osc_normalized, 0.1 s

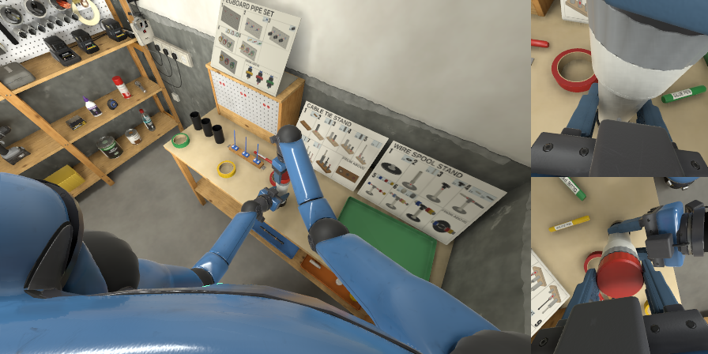R 572 47 236, 1 0 -100, -80 60 -1, 57. L 571 48 100, 75 -41 -53, -48 -88 0, 49. Base. Camera 98 15 944, 53 12 -84, 22 -98 0

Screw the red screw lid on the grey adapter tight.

[0.002, 0.006, -0.001, 0.001, 0.000, -0.044, -0.51, 0.000, 0.000, 0.000, 0.000, 0.000, 0.000, 0.16, 0.000, 0.000, 0.000]
